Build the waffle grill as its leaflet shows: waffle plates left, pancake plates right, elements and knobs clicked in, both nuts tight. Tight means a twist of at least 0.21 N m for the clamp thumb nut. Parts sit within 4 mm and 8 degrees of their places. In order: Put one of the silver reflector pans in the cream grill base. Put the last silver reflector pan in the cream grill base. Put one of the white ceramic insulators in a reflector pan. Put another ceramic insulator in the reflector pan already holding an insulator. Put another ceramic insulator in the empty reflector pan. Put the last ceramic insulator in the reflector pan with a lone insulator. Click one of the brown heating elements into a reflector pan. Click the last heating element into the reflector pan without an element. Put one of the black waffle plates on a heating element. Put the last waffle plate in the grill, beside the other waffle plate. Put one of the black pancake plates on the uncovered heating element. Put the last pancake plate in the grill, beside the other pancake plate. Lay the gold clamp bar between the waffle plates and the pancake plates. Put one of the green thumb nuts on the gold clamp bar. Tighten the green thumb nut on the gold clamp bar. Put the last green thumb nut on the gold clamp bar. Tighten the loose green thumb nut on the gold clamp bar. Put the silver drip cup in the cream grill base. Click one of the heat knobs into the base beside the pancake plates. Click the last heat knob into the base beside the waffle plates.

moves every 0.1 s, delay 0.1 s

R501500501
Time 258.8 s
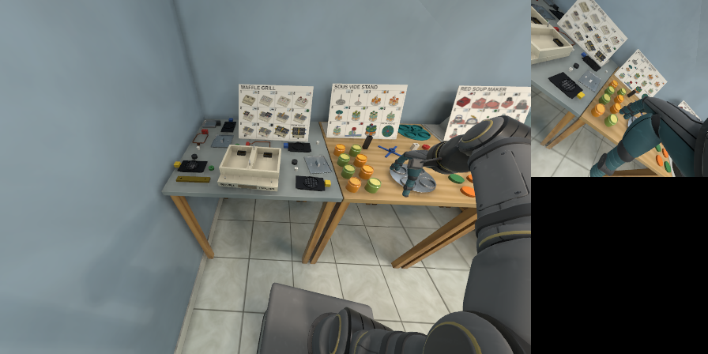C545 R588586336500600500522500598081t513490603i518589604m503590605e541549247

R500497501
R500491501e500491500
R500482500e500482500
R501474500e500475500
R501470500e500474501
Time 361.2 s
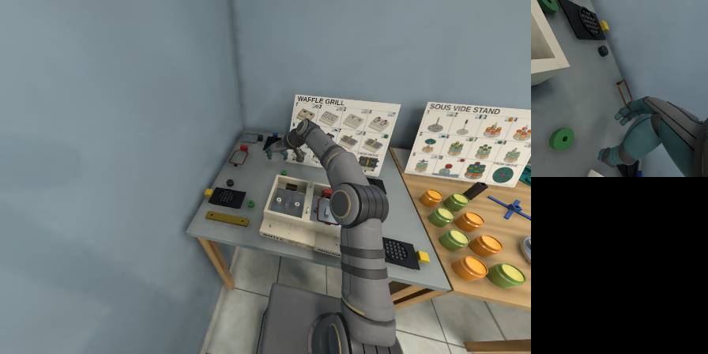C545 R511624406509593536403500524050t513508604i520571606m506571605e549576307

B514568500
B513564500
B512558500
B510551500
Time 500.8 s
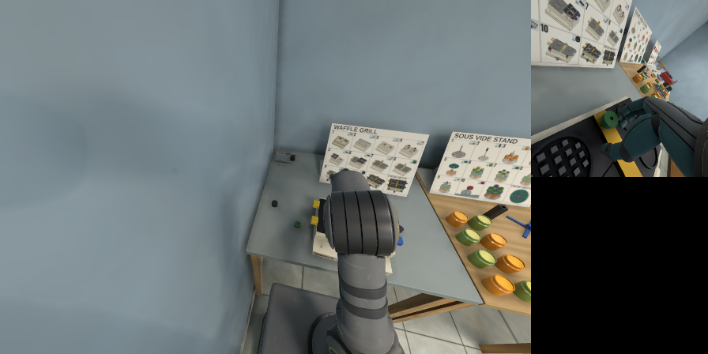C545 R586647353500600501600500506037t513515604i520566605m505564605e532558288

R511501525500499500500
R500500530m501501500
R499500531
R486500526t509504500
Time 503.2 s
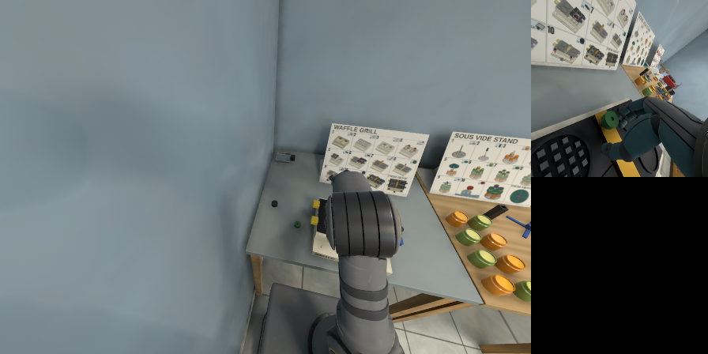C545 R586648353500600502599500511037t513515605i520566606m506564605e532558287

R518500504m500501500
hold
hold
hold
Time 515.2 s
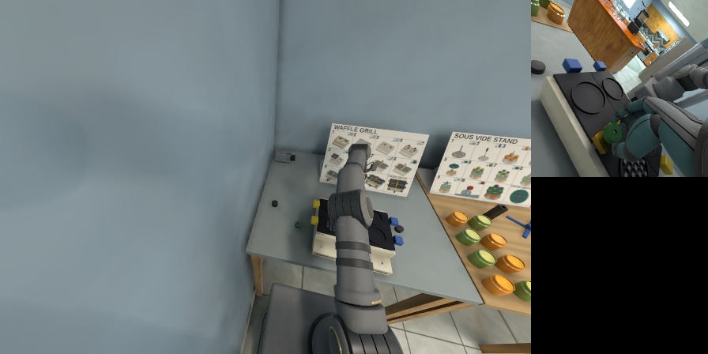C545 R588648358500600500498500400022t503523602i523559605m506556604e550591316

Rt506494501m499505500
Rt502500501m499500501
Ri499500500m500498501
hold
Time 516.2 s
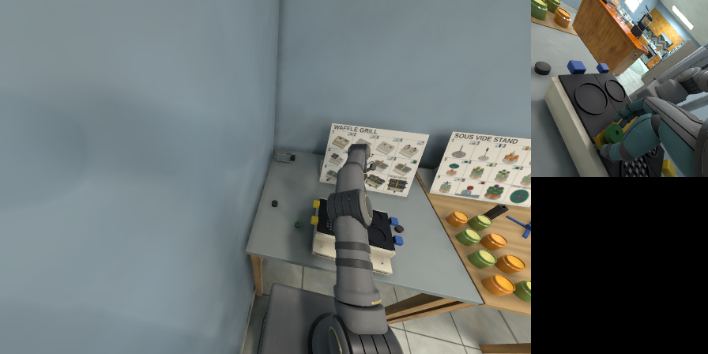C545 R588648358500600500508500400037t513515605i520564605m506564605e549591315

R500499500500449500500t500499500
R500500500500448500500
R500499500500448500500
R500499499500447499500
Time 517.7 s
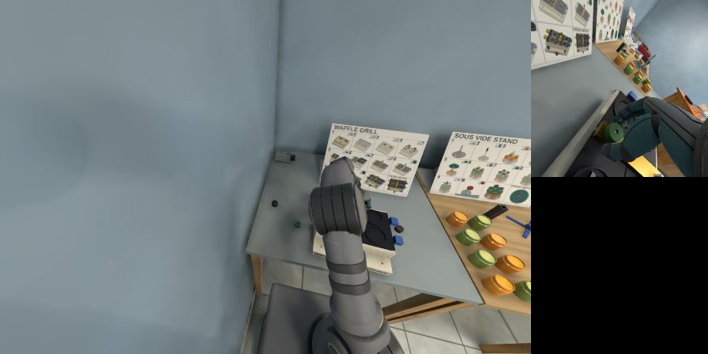C545 R588648358500600501594500467034t513516605i520563605m506563605e531568300

Rt500505500i500495500m500495500
Rt500504500i500495500m500495500
Rt500505500i500499500m500499500
Rt501512496i499494498m500494497
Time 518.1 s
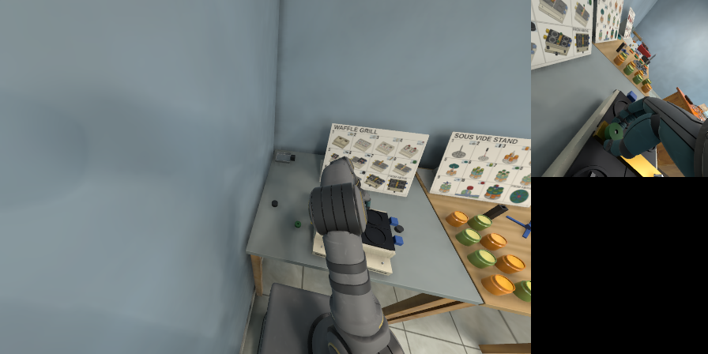C545 R588648358500600501594500467023t513521605i520557606m506557606e531568300

Rt502525491i498487496m499488495
R501500500t503529488i498484495m499485494
Rt503523491i498487496m499488495
R501499500500510500500
R502499501500527500500
R503499501500543500500
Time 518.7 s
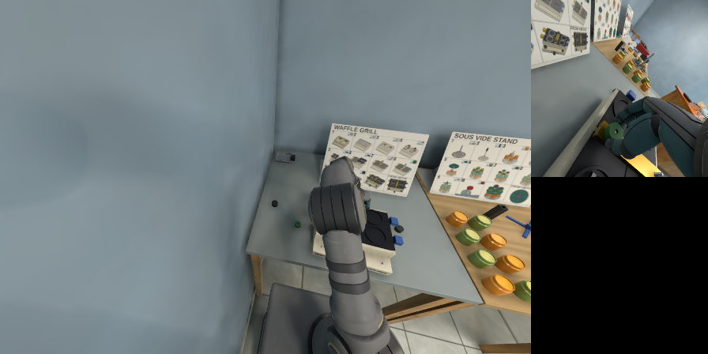C545 R588648358500600501592500462020t512523604i520556605m505556605e531569300

R503499501500551500500t505525490
R502499500500543500500t509529488i498487495m500487494
R501499499500527500500t511531486i498487495m500484493
Rt515532485i497487495m499483492
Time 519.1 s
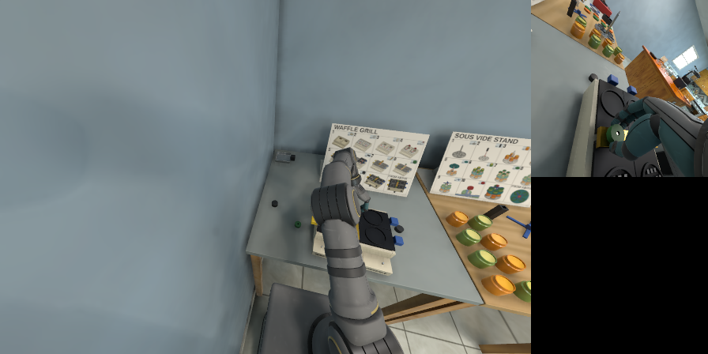C545 R588648358501600501560500420018t504524603i521553604m506557605e535579309

R500499499
Rt517532485m498482492
hold
R501499498500508501500t519532484
R502499498500521501500
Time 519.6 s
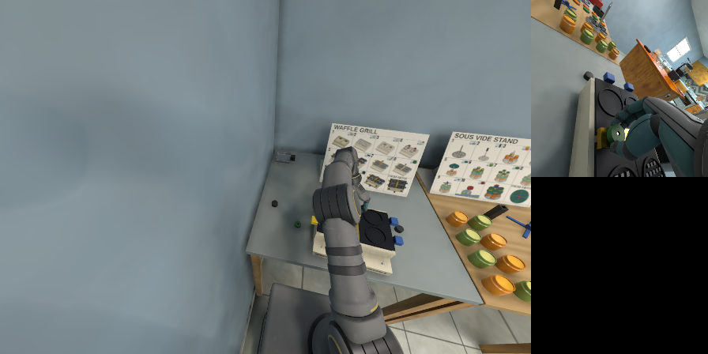C545 R589648359501600501556500417017t504525603i520553604m504557605e537581311

R502499498500526501500
R502499499500519500500t521533484i497487495
hold
hold
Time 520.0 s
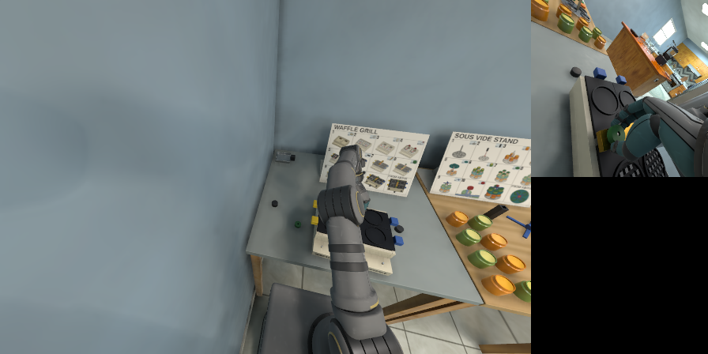C545 R589648359501600500536500407017t503525603i520552604m504557605e541586313

Rt523533483
hold
R500499498t514518495i498493498m500490497
R498499497t499500500i500499500m500499500
R497499497t500499500i500501500m500501500
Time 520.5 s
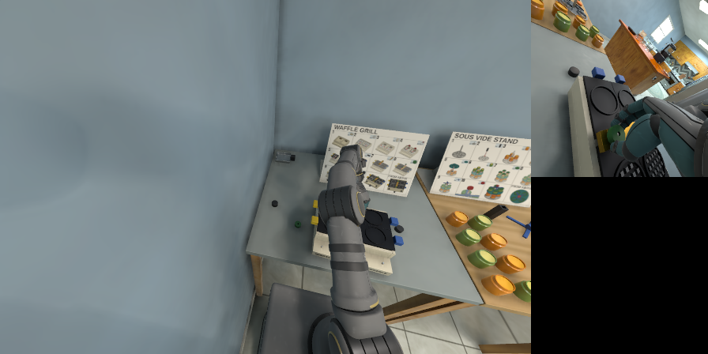C545 R589648359501600501535500406018t503524603i521552604m504557605e542586313

Rt501499500i500502500m500502500
Rt502499500i500503500m500502500
Rt501498500i500502500m500503500
Rt504490500i500509500m500508500
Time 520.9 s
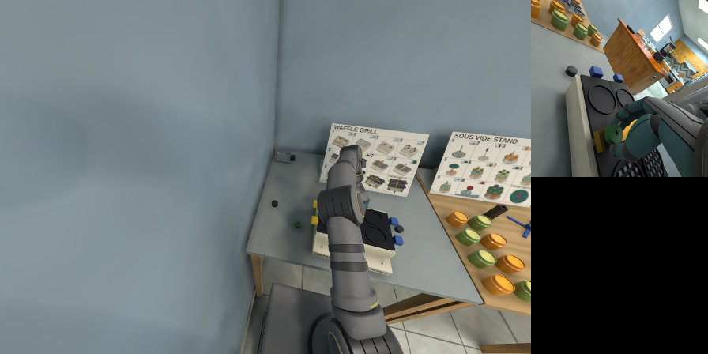C545 R588648358501600501534500406023t503521603i521555605m504559605e541585313

R500500500t506492501i499511500
Rt507495501i499507501m501503500
Rt505499501i499502501
R500493500t504497501i499502501m501502500
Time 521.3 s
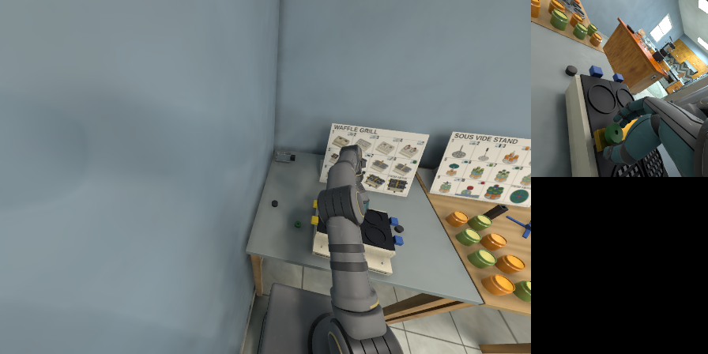C545 R588648358501600501534500406039t510514604i520565605m505565605e541585313

R500483500t502497500i500502500
R493473499500496501500
R481467497499489502500
R465468495498480503500i500501500
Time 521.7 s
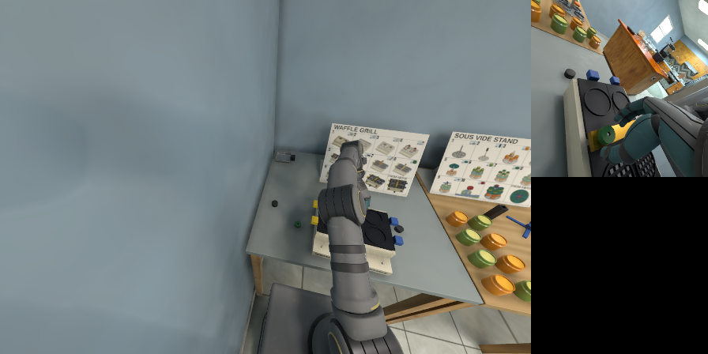C545 R586642358500600501536501407044t512511604i520567606m505567605e541583312

R452473493498473503500
R446480493497469504500
R445485493497467504500
R447488493496467504500
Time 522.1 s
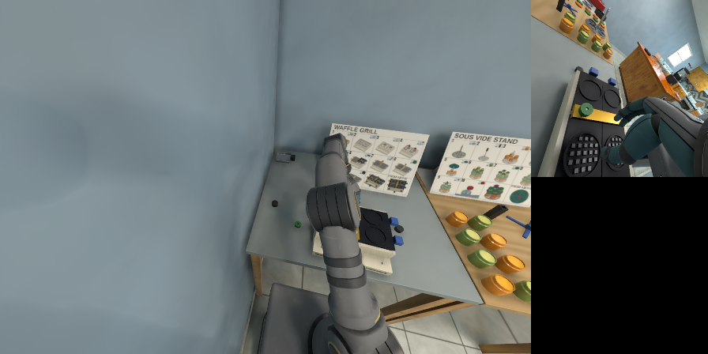C545 R570633356497600498564500423044t512511604i520568606m506568605e531572304

R449490494496467503500
R450494494495467503500
R451499494495467502500
R452510494495467502500
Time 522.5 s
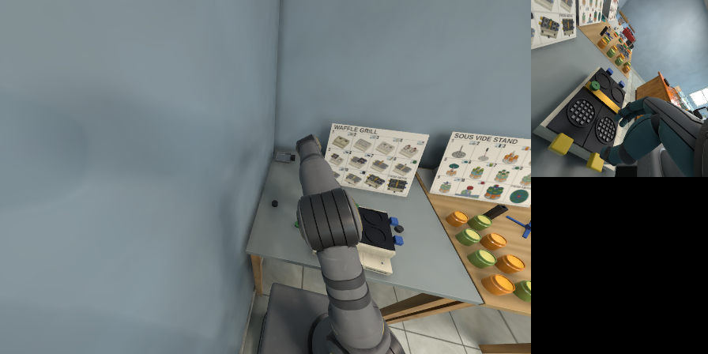C545 R552630354495599491589500455044t512511604i520568606m506568605e524564293

R455521495495467501500
R462535496495468501500
R471547498495468501500
R481552498496471501500
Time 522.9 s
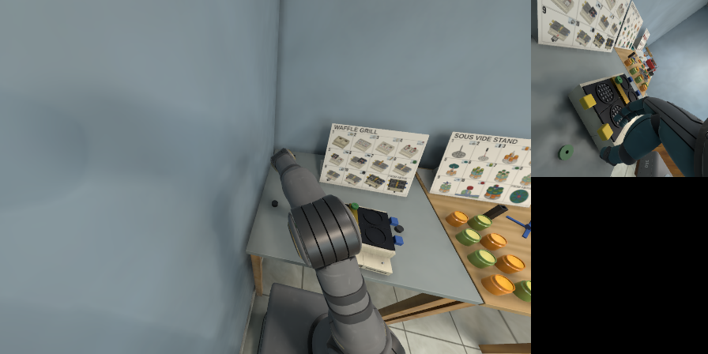C545 R537638352499599484600500494044t512511604i520568606m506568605e519562286

R490552499497475500500
R496543499498483500500
R499534500499490500500
R501520501
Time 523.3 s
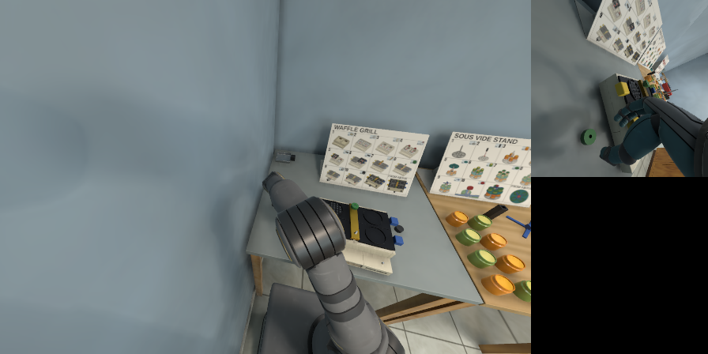C545 R533655351505598480598500522044t512511604i520568606m506568605e515564287

R501510500
hold
R501500500
hold
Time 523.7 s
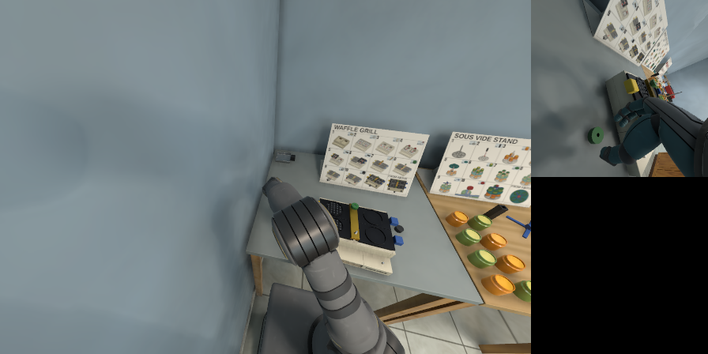C545 R533659351505598480597500524044t512511604i520568606m506568605e514566289

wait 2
R502510500
R502521500
R502526500
R501523501
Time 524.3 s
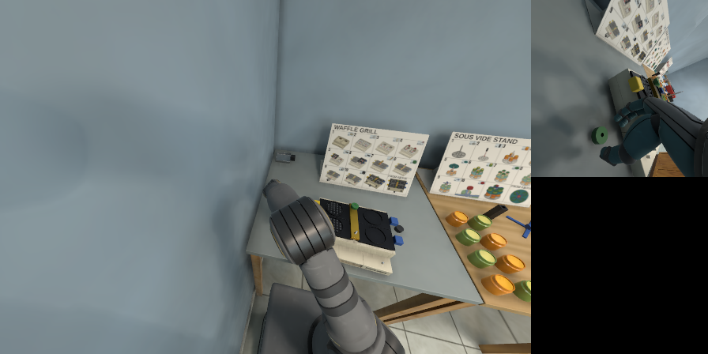C545 R533664351505598480597500524044t512511604i520568606m506568605e513568290

R501517500
R501513500
R501508500
hold
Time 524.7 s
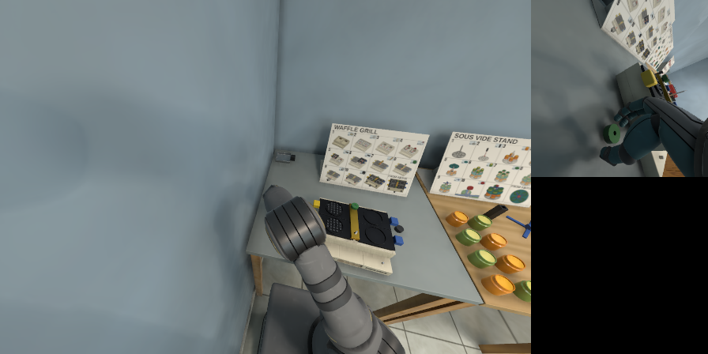C545 R533670351505598480597500524044t512511604i520568606m506568605e511571293

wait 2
Rt500503500i500497500m500497500
Rt500505500i500495500m500495500
Ri500495500m500495500
Rt500505500i500494500m500495500
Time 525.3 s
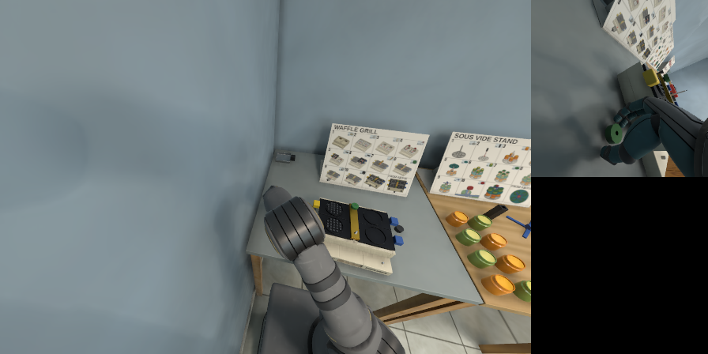C545 R533670351505598480597500524040t512513604i520565606m506565605e511572293

Ri500494500m500495500
Rt500504500i500494500m500495500
Rt500504500i500494500m500495500
Rt500504500i500494500m500495500
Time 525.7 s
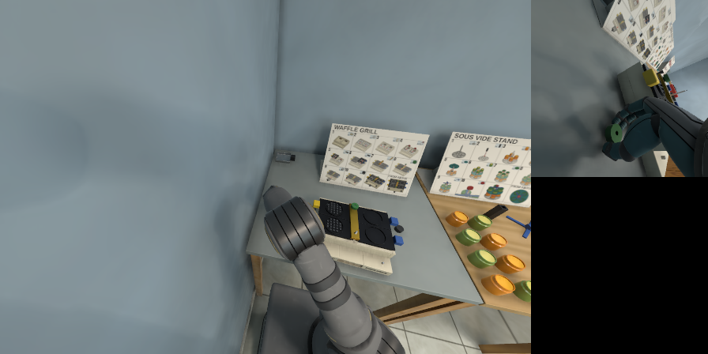C545 R533670351505598480597500524028t512518604i520558606m505559605e511572293

Rt500504500i500494500m500495500
Rt501500500i500498500m500499500
Rt501511498i499494498m500495498
Rt502523493i498489496m499491496
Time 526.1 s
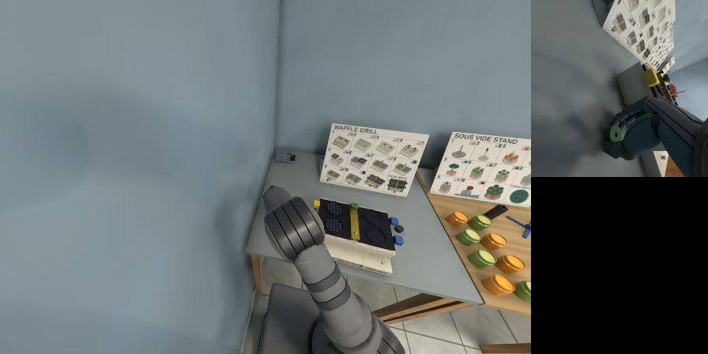C545 R533670351505598480597500524023t512519605i521554606m506555606e511572293

Rt503531488i497485494m499487494
Rt503529489
R501498500t504529489i497484494m500486494
R501490500
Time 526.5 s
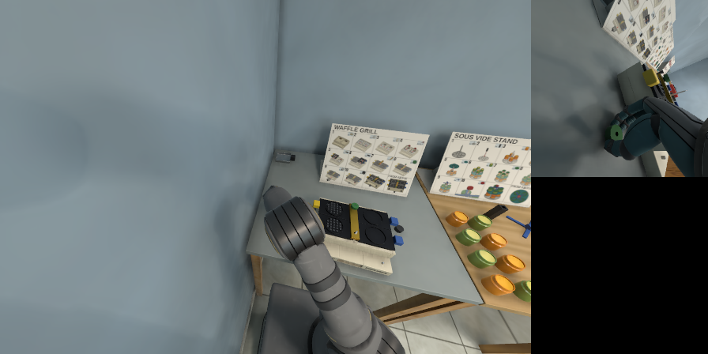C545 R533670351505598480597500524019t512522604i520553606m505554605e511572293

R501479500
R502464500
R504452500
R508441502
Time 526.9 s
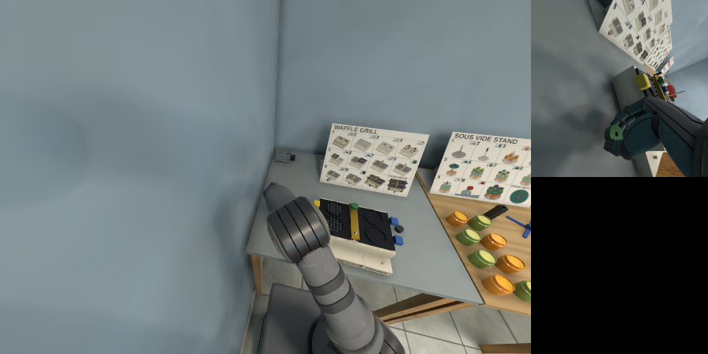C545 R533664351505598480597500524020t512521604i520553606m506554605e512569291

R514435504
R527439507
R541449509
R556468508
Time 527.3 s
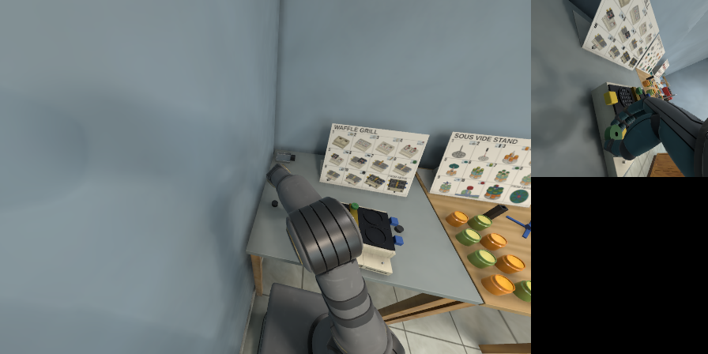C545 R537643353505598481597500524020t512521604i520553606m506554605e520560284

R565484502
R567496486
R563499471
R554500457
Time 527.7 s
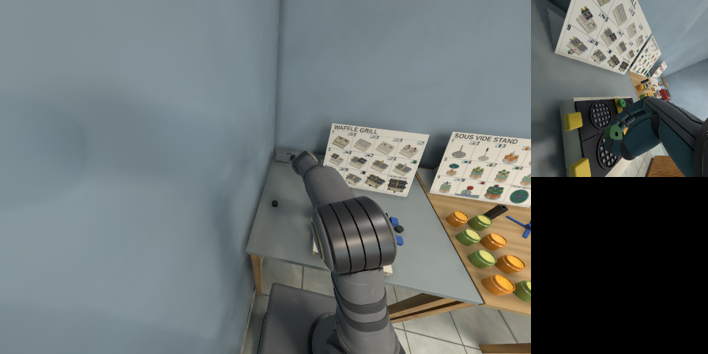C545 R558635353505598480597500524020t512521604i520553606m506554605e528556282

R547501451
R538507453
R530512461
R519517475
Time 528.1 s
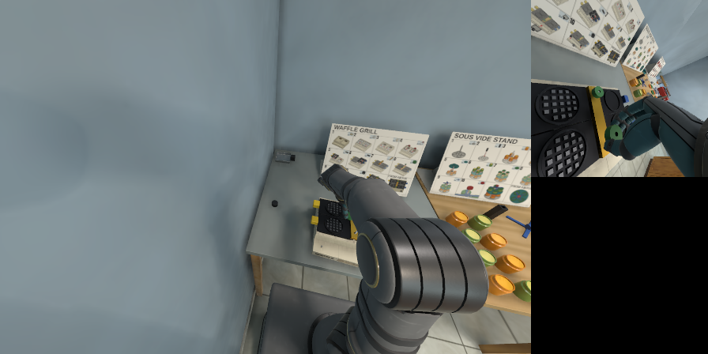C545 R573635340505598481597500524020t512521604i520553606m506554605e538550270

R510519487
R504514496
hold
hold
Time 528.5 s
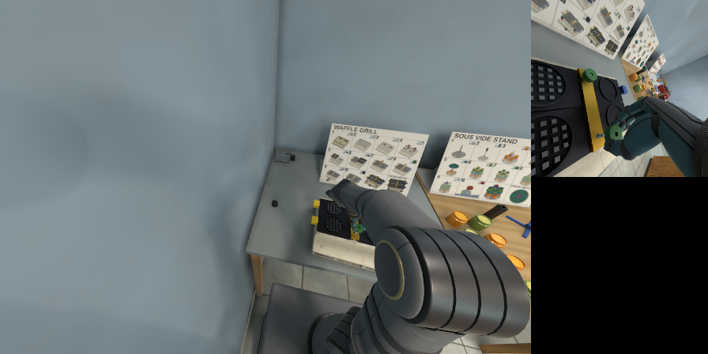C545 R580642331505598480597500524020t512521604i520553606m506554605e540550268

hold
R501501500503500502500
R502502500505500503500
R502504500505500503500
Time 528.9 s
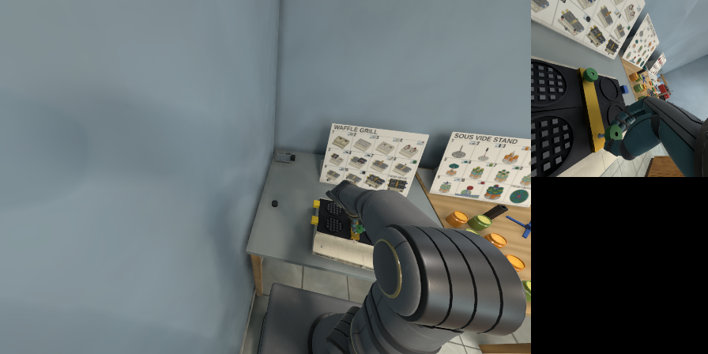C545 R580642331504598482597501524020t512521604i520553606m506554605e540550268

R502505500
R501507501
R501508501
R500509501
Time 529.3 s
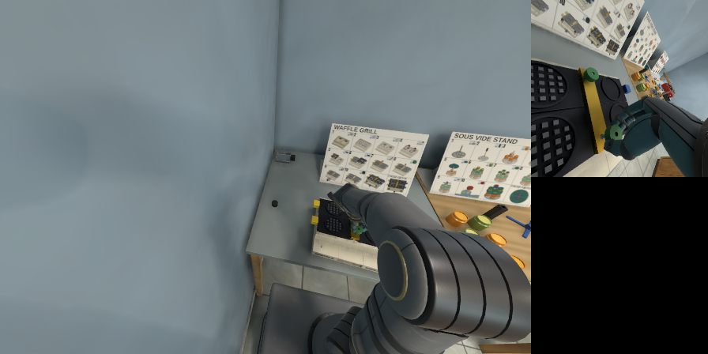C545 R580644331502599485597502524020t512521604i520553606m506554605e541549268

R500508500500502501500
R501505500500516501500
R502502500500532500500
R502501500500543500500
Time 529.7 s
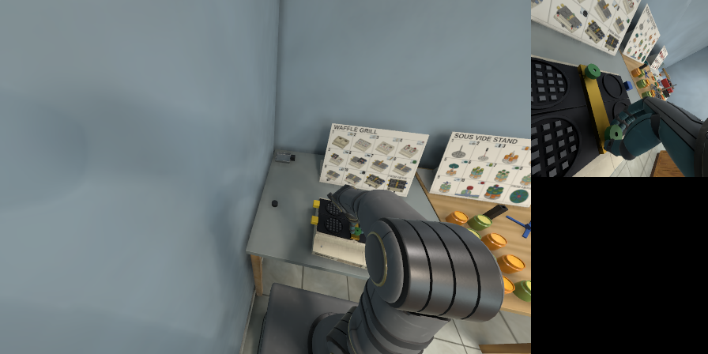C545 R580647331500599485599502514020t513521604i520553606m506554605e539550271

R502501500500547500500
R502501499500547500500
R501501499499545500500
R501501500499531501500
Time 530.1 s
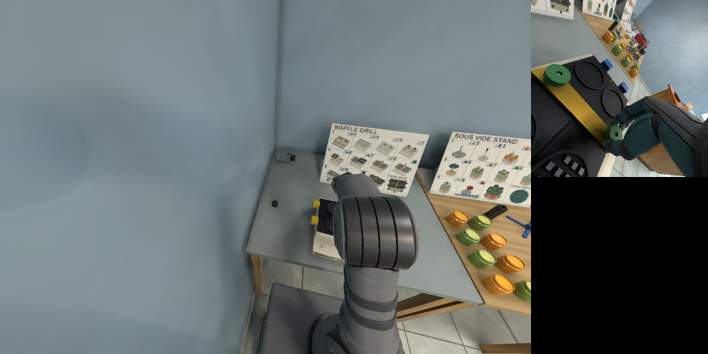C545 R581647331492599487591502459020t512521604i520553606m506554605e533556283

R501501500500516501500
hold
hold
hold
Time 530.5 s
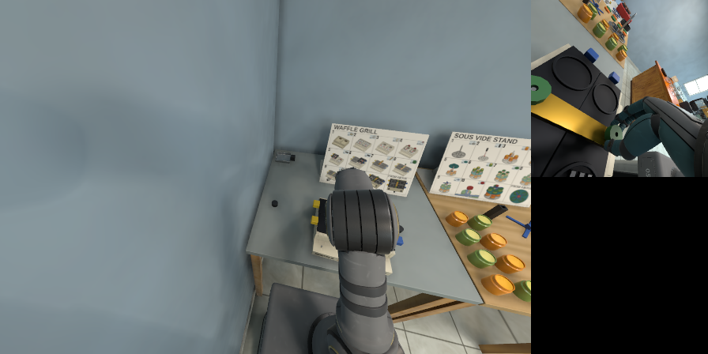C545 R580647331489599489581502441020t512521605i520553606m505554605e533559289

Rt501516496i499492498m499493498
Rt501500500i500499500m500499500
Rt500499500i500501500m500501500
Rt500499500i500502500m500502500
Rt500499500i499502500m500502500
Rt500498500i499503500m500503500
Rt500493499i499510499m500508499
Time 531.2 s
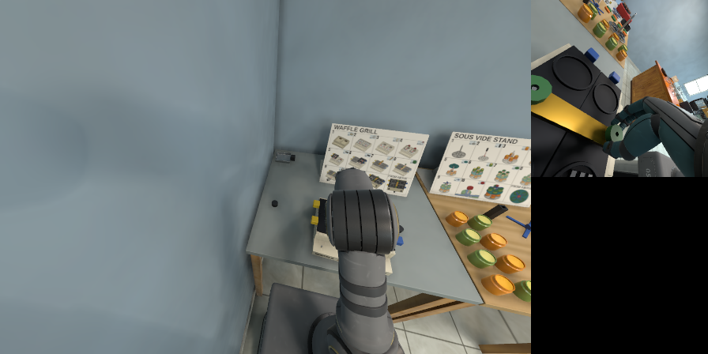C545 R580647331489599489581502441025t512518605i520556606m505557605e533559289

Rt500495500m500507500
Rt501498500i500505500
hold
R504499505
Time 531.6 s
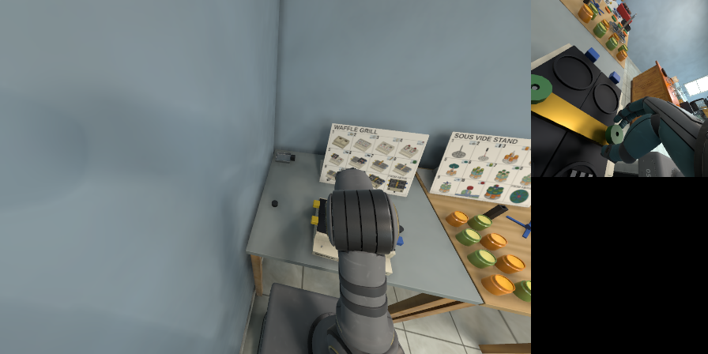C545 R580647331489599489581502441038t512514604i519564605m506564605e533559289

R509500513t500501500
R508500520
R500500523
R491500512
